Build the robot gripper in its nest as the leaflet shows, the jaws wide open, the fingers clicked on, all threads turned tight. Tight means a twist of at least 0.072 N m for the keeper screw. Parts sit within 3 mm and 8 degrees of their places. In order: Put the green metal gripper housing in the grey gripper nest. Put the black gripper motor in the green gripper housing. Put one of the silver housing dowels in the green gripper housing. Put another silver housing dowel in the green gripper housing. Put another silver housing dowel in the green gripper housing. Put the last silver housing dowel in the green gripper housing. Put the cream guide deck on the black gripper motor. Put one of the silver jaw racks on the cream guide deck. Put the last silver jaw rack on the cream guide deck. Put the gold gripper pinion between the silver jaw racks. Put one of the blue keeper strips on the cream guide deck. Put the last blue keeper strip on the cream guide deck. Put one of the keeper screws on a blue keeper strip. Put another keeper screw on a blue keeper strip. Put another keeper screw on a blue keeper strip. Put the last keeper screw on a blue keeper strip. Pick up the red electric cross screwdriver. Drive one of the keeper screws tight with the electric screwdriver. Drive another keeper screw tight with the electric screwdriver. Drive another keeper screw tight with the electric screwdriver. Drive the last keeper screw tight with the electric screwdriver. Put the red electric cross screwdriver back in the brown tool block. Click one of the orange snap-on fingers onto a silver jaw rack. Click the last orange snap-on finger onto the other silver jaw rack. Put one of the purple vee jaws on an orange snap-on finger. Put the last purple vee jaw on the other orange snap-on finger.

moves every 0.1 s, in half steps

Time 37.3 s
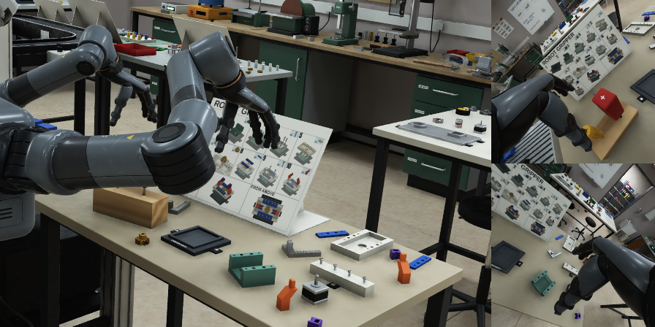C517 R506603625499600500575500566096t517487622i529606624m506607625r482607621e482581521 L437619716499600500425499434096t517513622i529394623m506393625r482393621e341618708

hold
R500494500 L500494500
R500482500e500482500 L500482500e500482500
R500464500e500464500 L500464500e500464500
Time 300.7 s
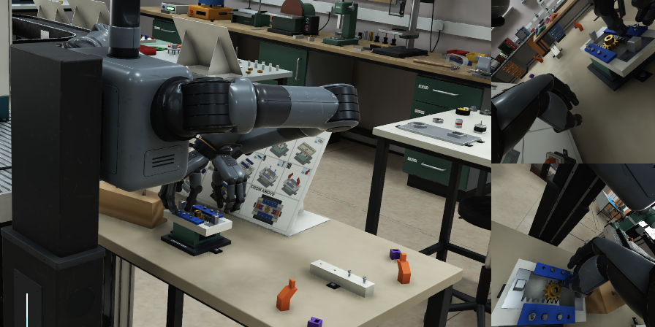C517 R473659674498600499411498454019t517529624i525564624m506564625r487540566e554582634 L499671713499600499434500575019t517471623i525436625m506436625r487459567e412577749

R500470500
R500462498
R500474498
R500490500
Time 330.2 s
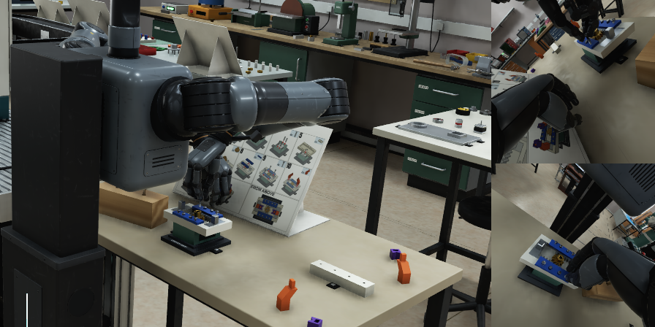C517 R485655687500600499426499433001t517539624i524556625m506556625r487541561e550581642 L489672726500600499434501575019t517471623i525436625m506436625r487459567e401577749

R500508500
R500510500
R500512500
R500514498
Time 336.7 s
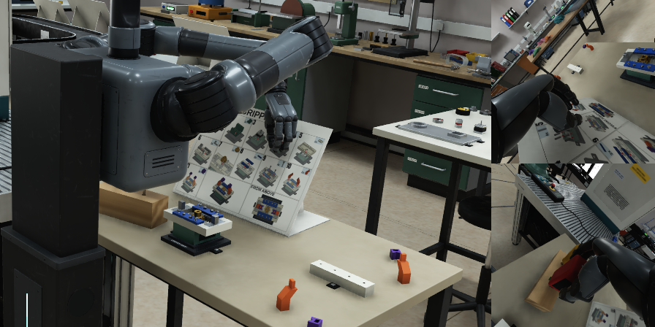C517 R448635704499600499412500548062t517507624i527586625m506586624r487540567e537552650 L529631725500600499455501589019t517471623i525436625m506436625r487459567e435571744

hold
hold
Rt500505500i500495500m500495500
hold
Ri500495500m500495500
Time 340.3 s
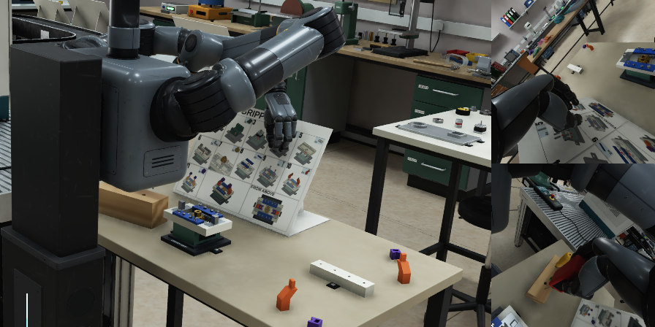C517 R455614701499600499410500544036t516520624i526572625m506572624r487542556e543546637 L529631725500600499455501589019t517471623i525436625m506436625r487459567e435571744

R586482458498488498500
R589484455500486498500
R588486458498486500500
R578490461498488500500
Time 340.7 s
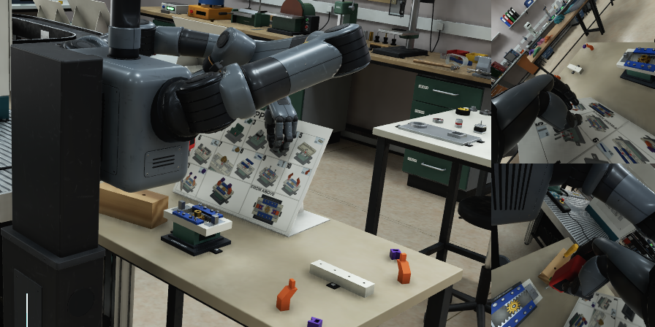C517 R472611693499600499407500537036t516520624i526572625m506572624r487542556e554551620 L529631725500600499455501589019t517471623i525436625m506436625r487459567e435571744

R565498468498490498500
R541508480t506540484r500501500
R521516490498496498500
R508520497
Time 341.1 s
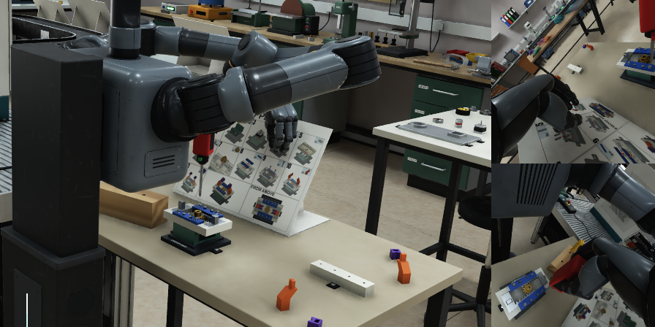C517 R484612687499600498405500531036t517520624i526572625m506572624r486543556e557555612 L529631725500600499455501589019t517471623i525436625m506436625r487459567e435571744

R502516500
R500508500
R500502498
hold
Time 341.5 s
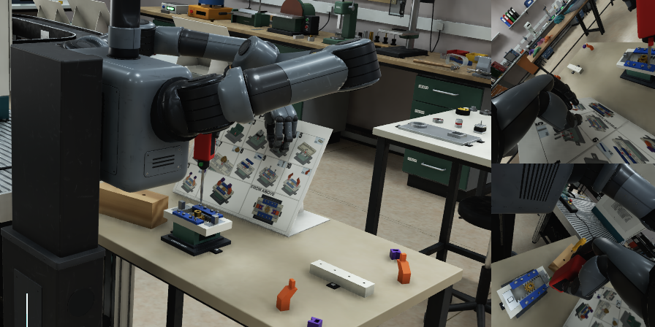C517 R484615687499600497405500531036t517520623i526572625m506572624r486543556e557556612 L529631725500600499455501589019t517471623i525436625m506436625r487459567e435571744

hold
R498502500
R498506500
R500506500
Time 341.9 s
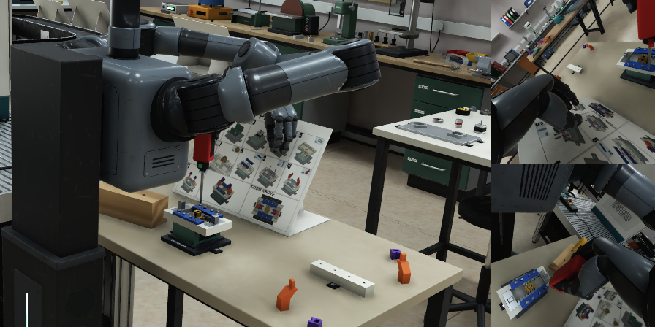C517 R484616687499600497405500531036t517520623i526572625m506572624r486543556e557556612 L529631725500600499455501589019t517471623i525436625m506436625r487459567e435571744

R500504498
R500502498
R500502498
R500502500
R500504500
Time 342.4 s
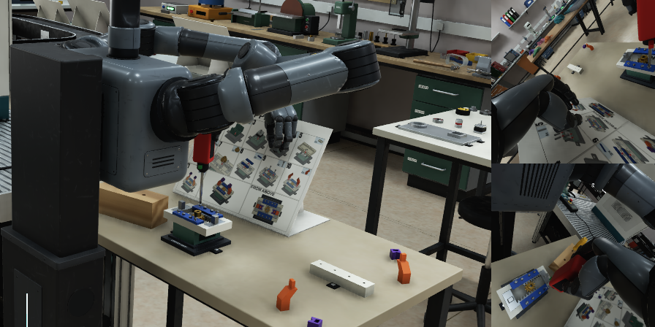C517 R484616687499600497405500531036t517520623i526572625m506572624r486543556e557556612 L529631725500600499455501589019t517471623i525436625m506436625r487459567e435571744

R500506500
R500508500
R500510500
R502512500
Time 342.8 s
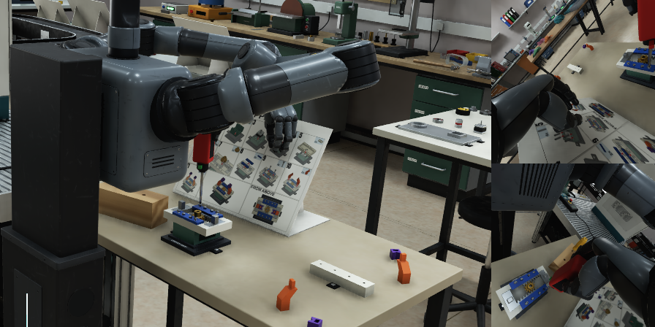C517 R484617687499600498405500531036t517520623i526572625m506572624r486543556e557556613 L529631725500600499455501589019t517471623i525436625m506436625r487459567e435571744

hold
hold
hold
hold
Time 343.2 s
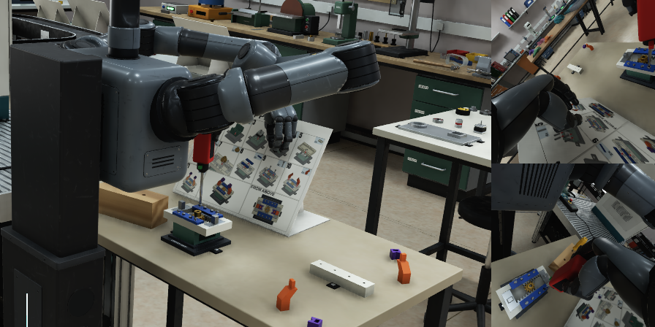C517 R484617687499600498405500531036t517520623i526572625m506572624r486543556e557556613 L529631725500600499455501589019t517471623i525436625m506436625r487459567e435571744

hold
hold
hold
hold
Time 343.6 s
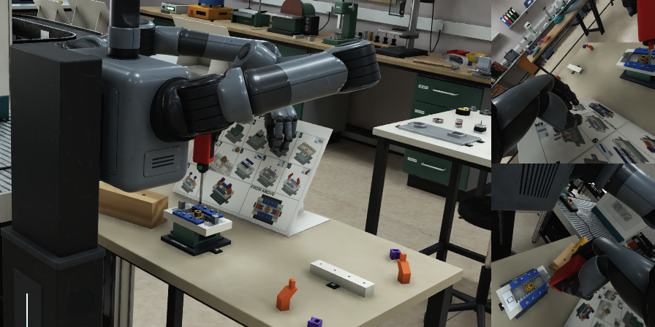C517 R484617687499600498405500531036t517520623i526572625m506572624r486543556e557557613 L529631725500600499455501589019t517471623i525436625m506436625r487459567e435571744

hold
R500510498
hold
hold
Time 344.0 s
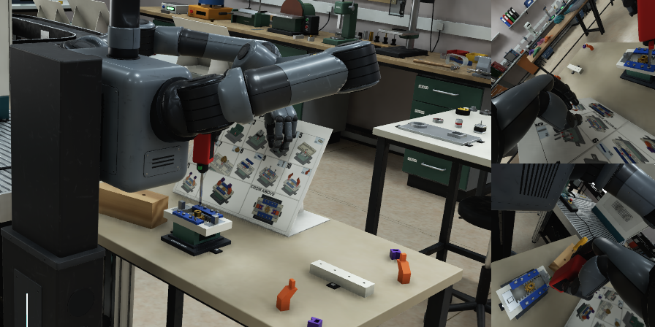C517 R484617687499600498405500531036t517520623i526572625m506572624r486543556e557557613 L529631725500600499455501589019t517471623i525436625m506436625r487459567e435571744

R502510500
hold
hold
hold
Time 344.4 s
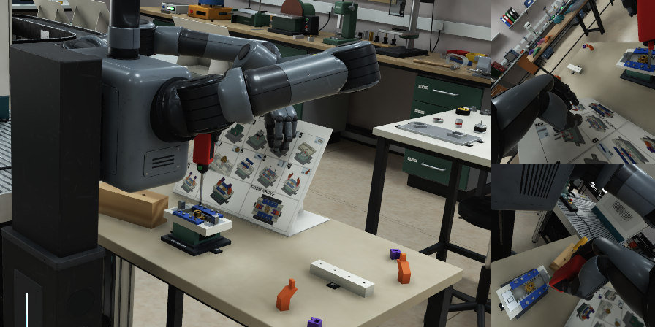C517 R484617687499600498405500531036t517520623i526572625m506572624r486543556e557557613 L529631725500600499455501589019t517471623i525436625m506436625r487459567e435571744

hold
hold
hold
hold
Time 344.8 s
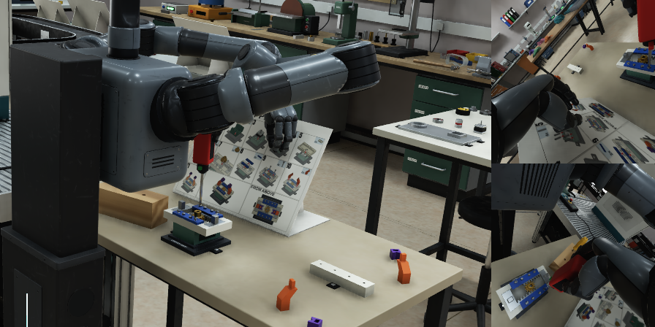C517 R484617687499600498405500531036t517520623i526572625m506572624r486543556e557557613 L529631725500600499455501589019t517471623i525436625m506436625r487459567e435571744

hold
R500510500
hold
hold
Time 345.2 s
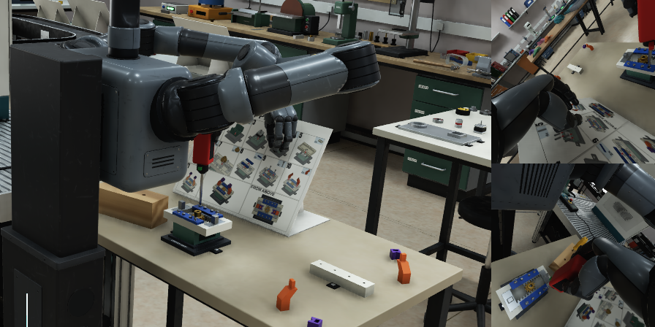C517 R484617687499600498405500531036t517520623i526572625m506572624r486543556e557557613 L529631725500600499455501589019t517471623i525436625m506436625r487459567e435571744

hold
hold
hold
hold
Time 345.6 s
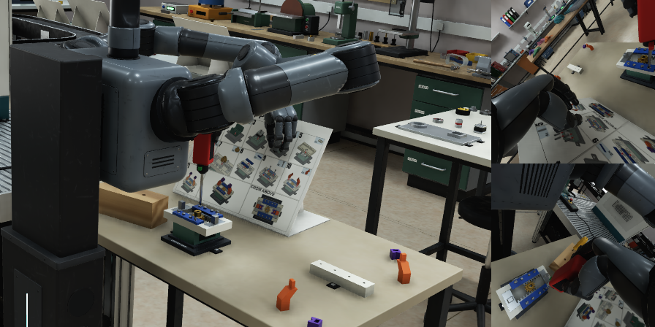C517 R484618687499600498405500531036t517520623i526572625m506572624r486543556e557557613 L529631725500600499455501589019t517471623i525436625m506436625r487459567e435571744

hold
hold
R502508500
hold
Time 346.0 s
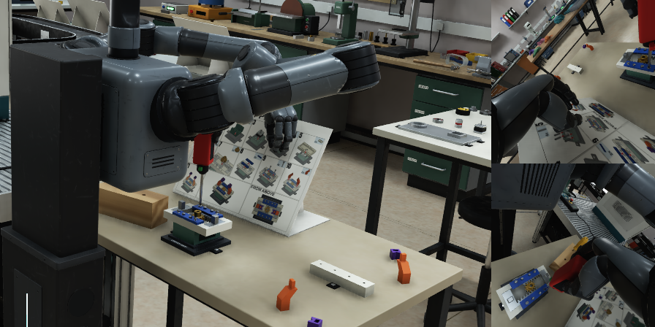C517 R484618687499600498405500530036t515520623i526572625m506572624r486543556e557557613 L529631725500600499455501589019t517471623i525436625m506436625r487459567e435571744

Rt508540485i498478493
hold
hold
Rt512541485i498481494
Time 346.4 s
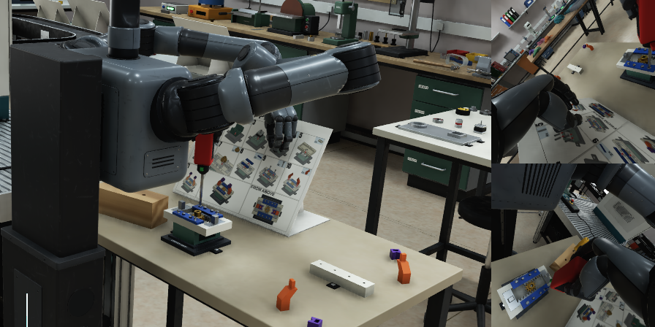C517 R484618686499600498404500529035t510519623i526569624m506573624r486543556e557557613 L529631725500600499455501589019t517471623i525436625m506436625r487459567e435571744

hold
Rt516542485m500478492
R501508504
Rt517542485
hold
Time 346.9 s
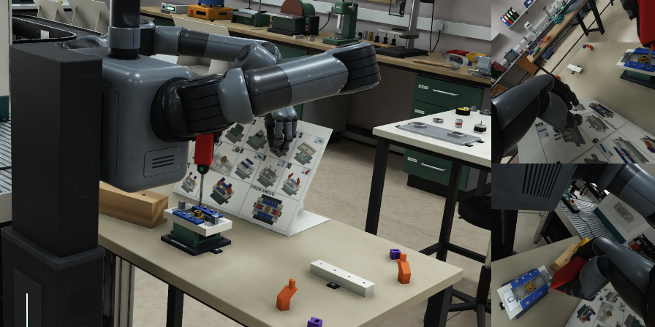C517 R484618687499600497404500528035t511519623i526569624m506572624r486543556e557557613 L529631725500600499455501589019t517471623i525436625m506436625r487459567e435571744

hold
R502510502t518543484
hold
hold
hold
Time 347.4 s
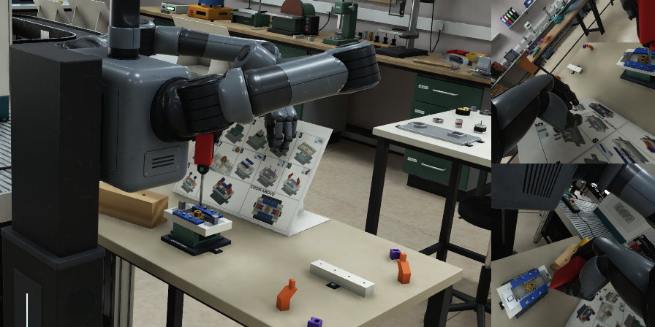C517 R484618687499600498404500528036t512519623i526569624m506572624r486543556e557557613 L529631725500600499455501589019t517471623i525436625m506436625r487459567e435571744

hold
Rt518543484
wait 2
Rt519543483
hold
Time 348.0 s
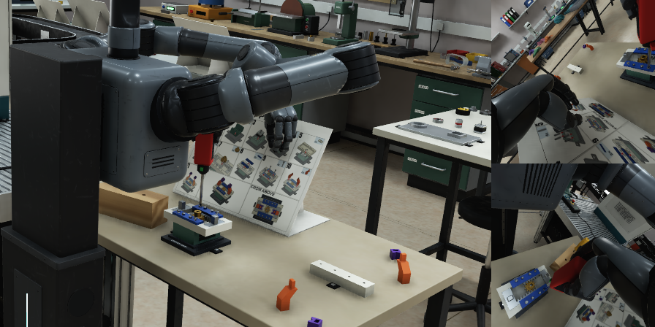C517 R484618687500600498404500528036t513519623i526569624m506572624r486543556e557557614 L529631725500600499455501589019t517471623i525436625m506436625r487459567e435571744

hold
R502512500
hold
hold
R502506500
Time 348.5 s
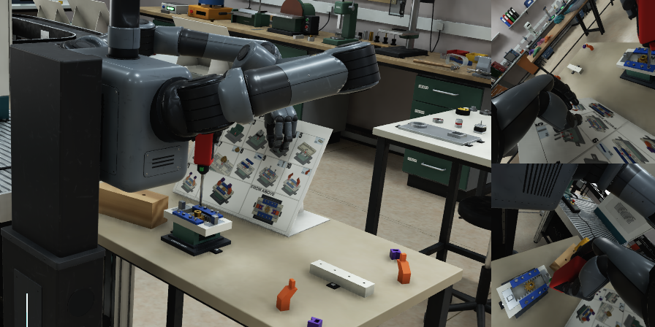C517 R484618687500600498404500528036t515519623i526570624m506572624r486543556e557557614 L529631725500600499455501589019t517471623i525436625m506436625r487459567e435571744

R502500500498506500500
R502498500498498500500
R500496500500490502500t518543483
R500494500500488502500
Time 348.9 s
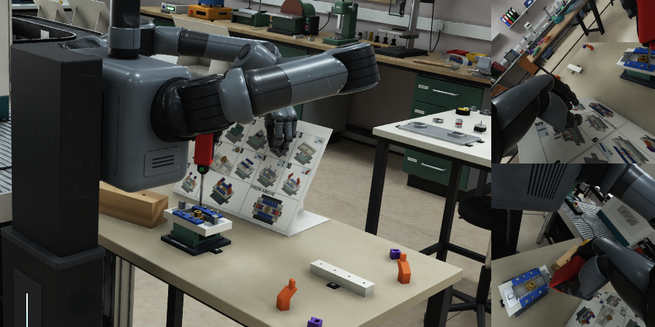C517 R484618687500600497403500524036t517519623i526570624m506571624r486543556e557558615 L529631725500600499455501589019t517471623i525436625m506436625r487459567e435571744

R500494500500490500500
R500492498500492500500
R500492498500492500500
R500494498500492500500t510543483i498479494m500481492
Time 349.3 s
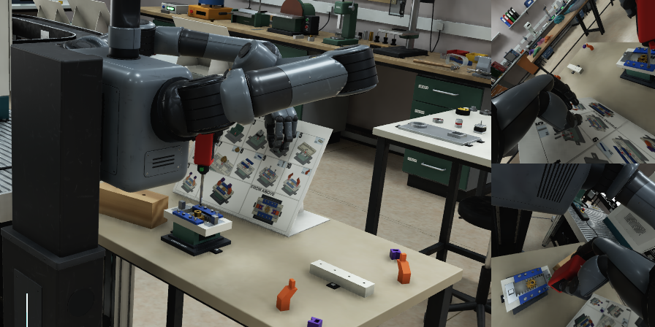C517 R484618687500600497401500512036t522519624i526571624m506570624r486543556e557559618 L529631725500600499455501589019t517471623i525436625m506436625r487459567e435571744

R500494498500494500500
R500492498500494500500
R498492498500492500500t506542483i498478493m500482492
R498494498500494500500
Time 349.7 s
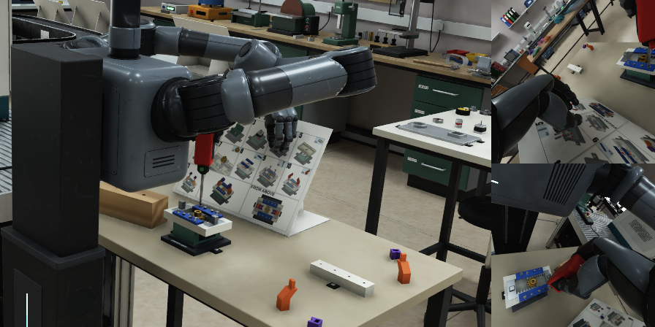C517 R484617687500600497400500503035t525519624i526572625m506569624r486543556e557560619 L529631725500600499455501589019t517471623i525436625m506436625r487459567e435571744

R500494498500494500500t504542484
R500492498500494500500
R500492498500494498500t502541484
R498488498500496498500
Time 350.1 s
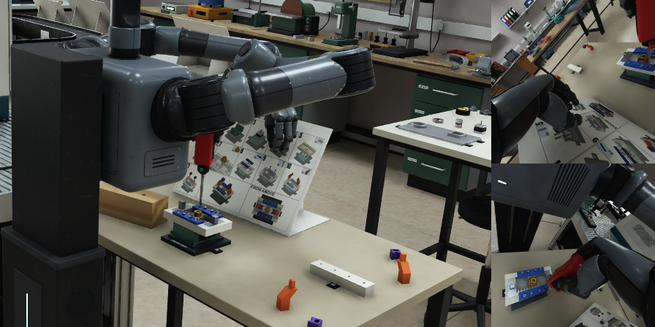C517 R484617687500600497400500497035t526519624i526572625m506569624r486543556e557561621 L529631725500600499455501589019t517471623i525436625m506436625r487459567e435571744

R498486498t500541484m500484493
R500494498500500500500
R500498500t499541484
hold
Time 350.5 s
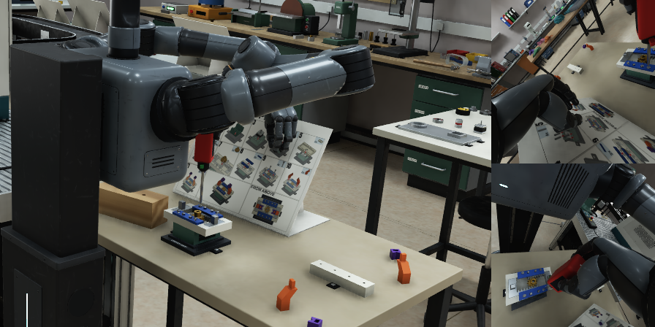C517 R484616687500600497400500497035t525519624i526572625m506569624r486543556e557560621 L529631725500600499455501589019t517471623i525436625m506436625r487459567e435571744

Rt499541484
R500496498
R502490498500502500500
R505484493500506500500t500541485m500482493
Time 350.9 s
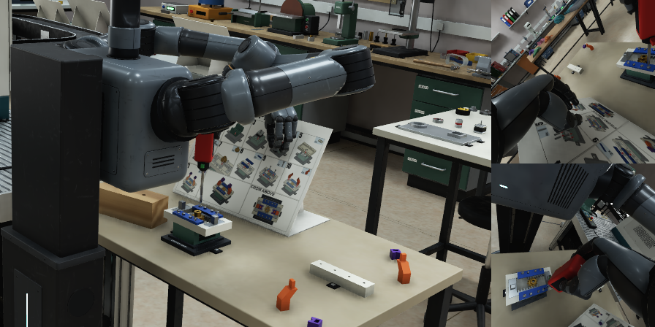C517 R484615687500600497400500497035t522520624i526572625m506570624r486543556e557560620 L529631725500600499455501589019t517471623i525436625m506436625r487459567e435571744

R517484483500516500500
R530488472500526500500
R538492465500532500500
R538496463500534500500
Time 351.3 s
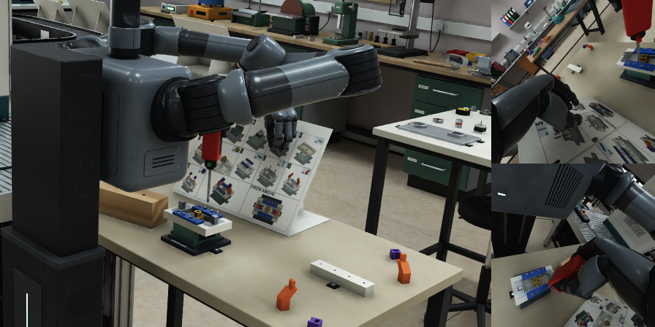C517 R490613682500600497401500514036t519519624i526572625m506571625r486543556e558558608 L529631725500600499455501589019t517471623i525436625m506436625r487459567e435571744

R531498470500530500500
R519502480498520498500e498490454
R508508490498510498500e498492478
R504510497
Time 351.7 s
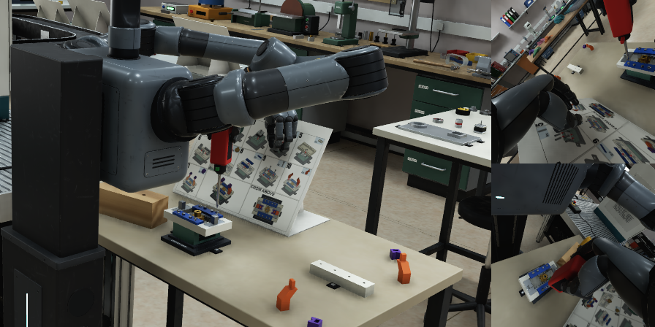C517 R495614677500600497405501530036t519519624i526572625m506571625r486543556e558557597 L529631725500600499455501589019t517471623i525436625m506436625r487459567e435571744

R502506500500502500500t502541485i498479494m500481492
hold
hold
hold
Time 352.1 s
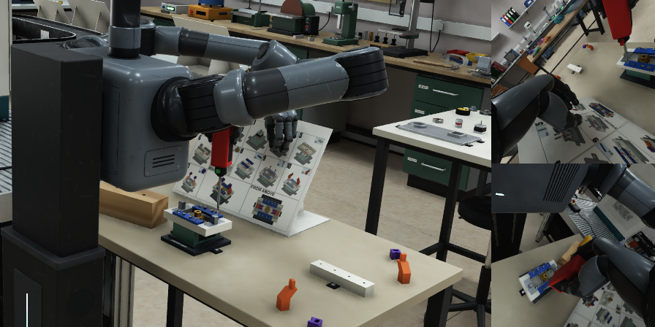C517 R495615677500600497405500531036t517520624i526572625m506571625r486543556e558557597 L529631725500600499455501589019t517471623i525436625m506436625r487459567e435571744

hold
hold
hold
hold
hold
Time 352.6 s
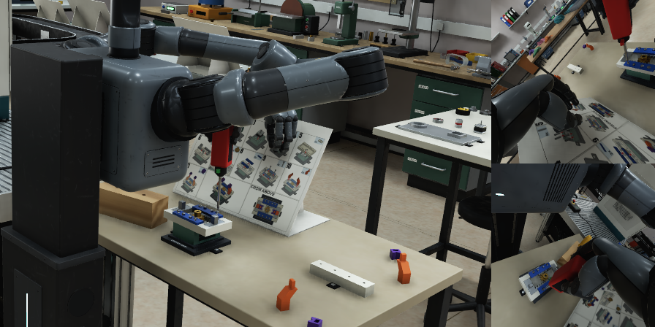C517 R495615677500600497405500531036t517520624i526572625m506571625r486543556e558557597 L529631725500600499455501589019t517471623i525436625m506436625r487459567e435571744

R498502498
R497506496502500500500
hold
R500502500
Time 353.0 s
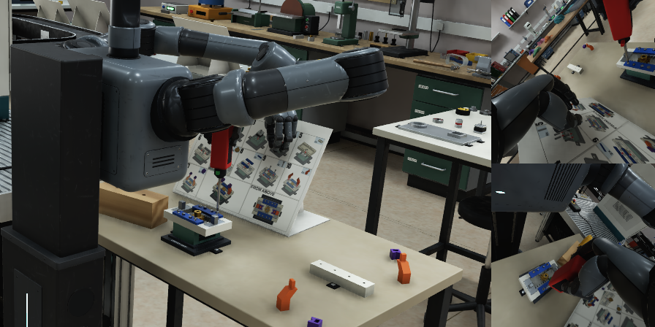C517 R495616677500600498405500531036t517520624i526572625m506571625r486543556e558557596 L529631725500600499455501589019t517471623i525436625m506436625r487459567e435571744

R500502500
R498504500
hold
R500504498
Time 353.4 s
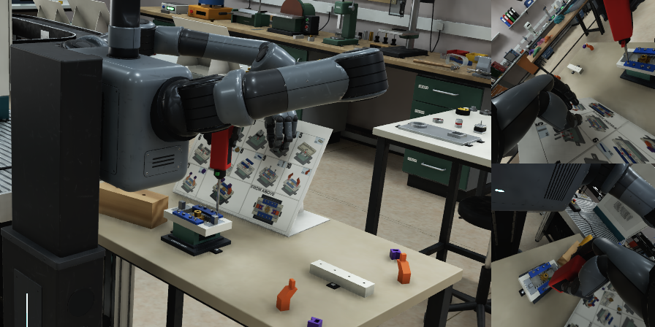C517 R495616677500600498405500531036t517520624i526572625m506571625r486543556e558557597 L529631725500600499455501589019t517471623i525436625m506436625r487459567e435571744

R500506498
R500508500
R502510500
R502512500
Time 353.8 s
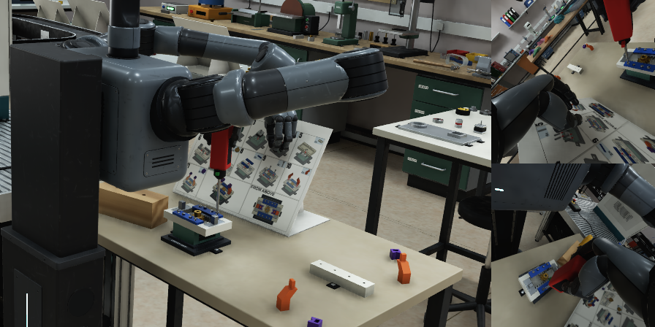C517 R495617677500600498405500531036t517520624i526572625m506571625r486543556e558558597 L529631725500600499455501589019t517471623i525436625m506436625r487459567e435571744

hold
hold
hold
hold
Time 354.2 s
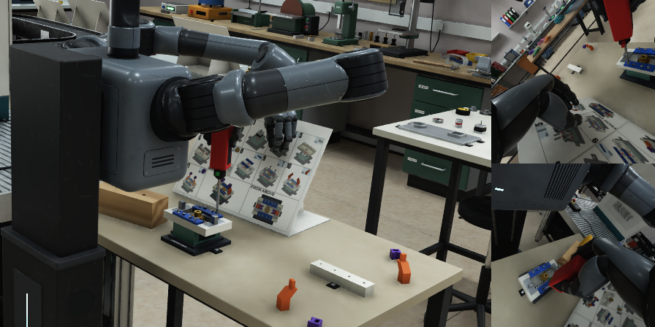C517 R494617677500600498405500531036t516520624i526572625m506572625r486543556e558558597 L529631725500600499455501589019t517471623i525436625m506436625r487459567e435571744

hold
hold
hold
hold
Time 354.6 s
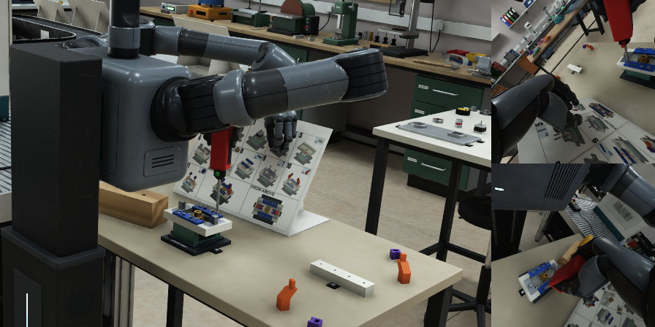C517 R494617677500600498405500531036t516520624i526572625m506572625r486543556e559558597 L529631725500600499455501589019t517471623i525436625m506436625r487459567e435571744

hold
hold
hold
hold
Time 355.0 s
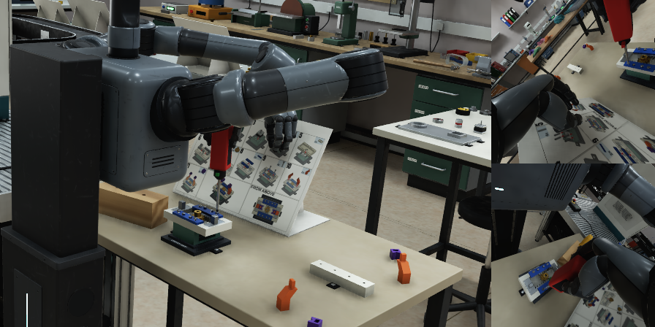C517 R495617677500600498405500531036t516520624i526572625m506572625r486543556e559558597 L529631725500600499455501589019t517471623i525436625m506436625r487459567e435571744

hold
hold
hold
R500510498
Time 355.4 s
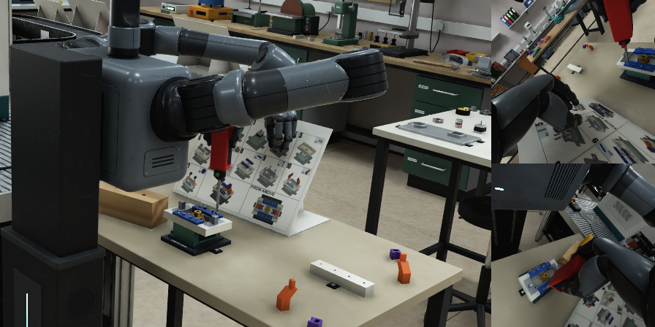C517 R495617677500600498405500531036t516520624i526572625m506572625r486543556e559558597 L529631725500600499455501589019t517471623i525436625m506436625r487459567e435571744

hold
R502510500
R502510500
hold
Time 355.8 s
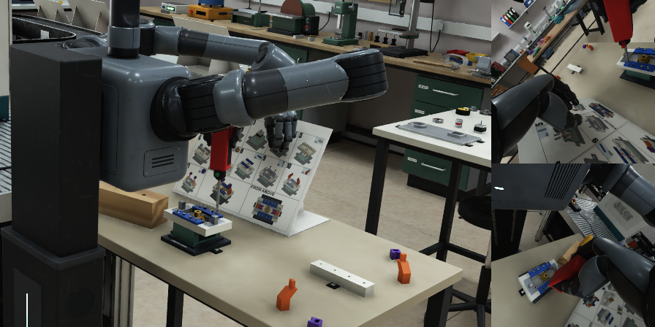C517 R494617677500600498405500531036t516520624i526572625m506572625r486543556e559558597 L529631725500600499455501589019t517471623i525436625m506436625r487459567e435571744

hold
hold
hold
Rt506541485m500479491
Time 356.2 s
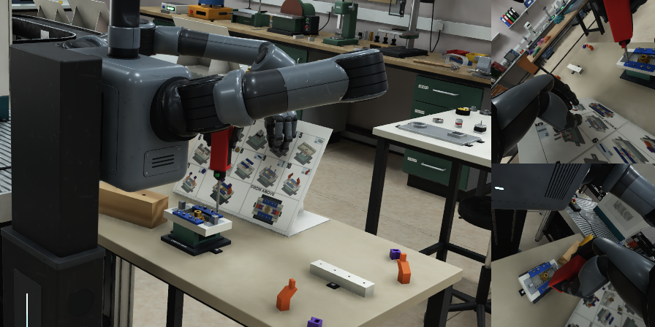C517 R494617677500600498405500531036t516520624i526572625m506572625r486543556e559558597 L529631725500600499455501589019t517471623i525436625m506436625r487459567e435571744

hold
hold
hold
hold
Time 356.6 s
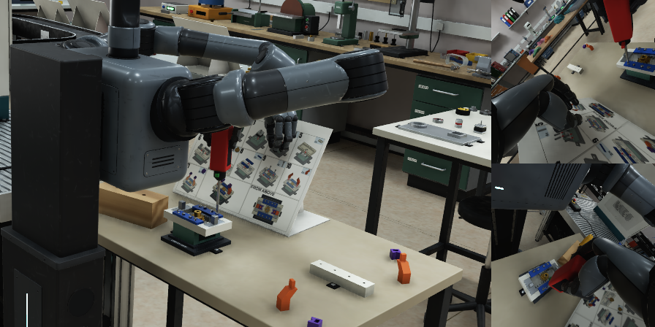C517 R495617677500600498405500531036t517520624i526572625m506571624r486543556e559558597 L529631725500600499455501589019t517471623i525436625m506436625r487459567e435571744

R500510500
hold
hold
hold
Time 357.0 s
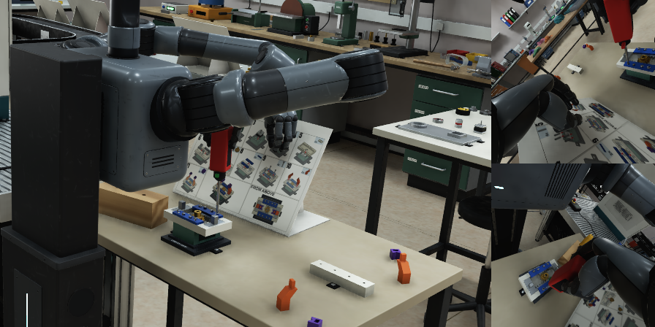C517 R494618677500600498405500531036t518520624i526572625m506571624r486543556e559558597 L529631725500600499455501589019t517471623i525436625m506436625r487459567e435571744

hold
hold
hold
hold
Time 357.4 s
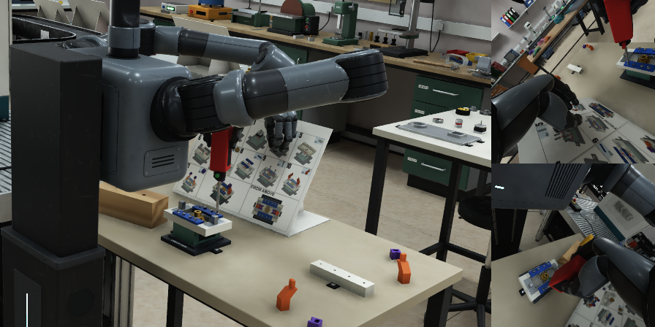C517 R494618677500600498405500530036t516520624i526571625m506572624r486543556e559558597 L529631725500600499455501589019t517471623i525436625m506436625r487459567e435571744

hold
hold
R500508500
Rt512541485
